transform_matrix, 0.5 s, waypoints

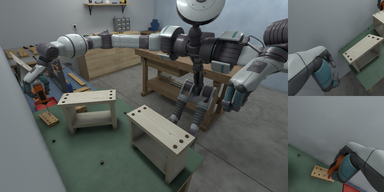R 861 -574 198, -3 0 -100, 99 -16 -3, 36, tips 22 31 153, 30 88 154, 6 88 154. L 565 339 354, 0 0 -100, -97 26 0, 6, tips 24 -39 133, 26 -78 136, 9 -54 93. Base. Camera 1047 360 646, -65 -54 -53, -64 77 0
right matrix: 0.160 0.987 -0.028 0.861 0.987 -0.160 -0.001 -0.574 -0.006 -0.028 -1.000 0.198; gripper: 0.036; thumb: 0.022 0.031 0.153; index: 0.030 0.088 0.154; middle: 0.006 0.088 0.154
left matrix: -0.259 -0.966 0.003 0.565 -0.966 0.259 0.001 0.339 -0.002 -0.002 -1.000 0.354; gripper: 0.006; thumb: 0.024 -0.039 0.133; index: 0.026 -0.078 0.136; middle: 0.009 -0.054 0.093
base: 0.000 0.000 0.000

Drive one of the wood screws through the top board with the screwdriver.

right matrix: -0.061 0.998 -0.025 0.841 0.998 0.061 -0.010 -0.509 -0.009 -0.025 -1.000 0.342; gripper: 0.021; thumb: 0.024 0.053 0.147; index: 0.030 0.075 0.151; middle: 0.006 0.079 0.152
left matrix: -0.259 -0.966 0.003 0.564 -0.966 0.259 0.001 0.340 -0.002 -0.003 -1.000 0.355; gripper: 0.007
